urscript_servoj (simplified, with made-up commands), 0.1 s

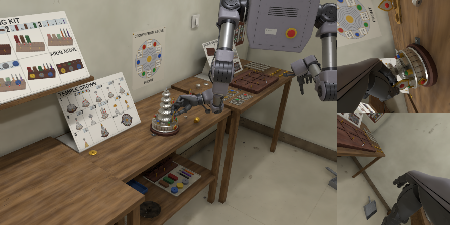R joints -34 8 138 149 63 -155, 308 -283 188, 12 -38 -92, 92 -30 25, 96, tips 15 -12 123, 26 105 124, 5 106 125, -16 106 122, -40 102 103. L joints -55 1 96 -67 -85 65, -75 440 113, -74 55 -40, -59 -81 -1, 0, tips 15 -39 124, 21 -54 126, 5 -54 125, -12 -42 56, -28 -40 51. Torso joints 660. Base. Camera -1585 289 888, 89 11 -45, 15 -99 5
right: servoj([-0.5999, 0.1383, 2.4018, 2.5983, 1.1006, -2.7046])
right: rq_move(0)
right: set_thumb([0.015, -0.012, 0.123])
right: set_index([0.026, 0.105, 0.124])
right: set_middle([0.005, 0.106, 0.125])
right: set_ring([-0.016, 0.106, 0.122])
right: set_little([-0.040, 0.102, 0.103])
left: servoj([-0.9528, 0.0173, 1.6727, -1.1628, -1.4910, 1.1424])
left: rq_move(254)
left: set_thumb([0.015, -0.039, 0.124])
left: set_index([0.021, -0.054, 0.126])
left: set_middle([0.005, -0.054, 0.125])
left: set_ring([-0.012, -0.042, 0.056])
left: set_little([-0.028, -0.040, 0.051])
set_torso([0.660])
set_base([0.000, 0.000, 0.0000])

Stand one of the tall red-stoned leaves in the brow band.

left: rq_move(251)
left: set_thumb([0.014, -0.039, 0.124])
left: set_index([0.021, -0.055, 0.125])
left: set_middle([0.005, -0.054, 0.126])
left: set_little([-0.027, -0.040, 0.051])
